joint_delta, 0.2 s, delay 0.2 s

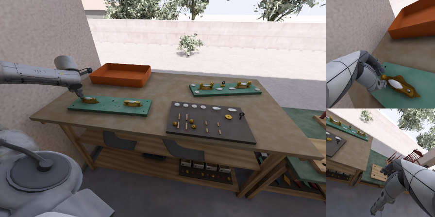R joints 15 136 -14 127 109 -36 36, 501 -450 255, 0 0 -100, 100 0 0, 104, tips 9 -10 133, 25 112 135, 7 113 135, -11 113 131. L joints 53 112 -81 102 63 -57 97, 452 784 67, 0 0 -100, -27 -96 0, 21, tips 16 -32 134, 25 -70 135, 7 -69 135, -11 -44 70. Torso joints 574. Base. Head 29 39. Camera 127 43 484, 68 38 -63, 49 -87 0

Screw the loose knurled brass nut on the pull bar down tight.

R503501498501501500499500 L536391551398587188765501t500501500i500500500m500500500r500501501 B500500500 E499500
